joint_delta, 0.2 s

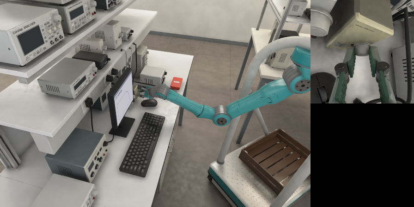R joints 39 40 75 -32 -66 -13, 892 -633 956, 23 -82 -53, -55 -56 62, 23. Camera 1410 430 1842, -40 -66 -64, -87 50 2

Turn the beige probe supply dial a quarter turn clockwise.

R518505514584478518495
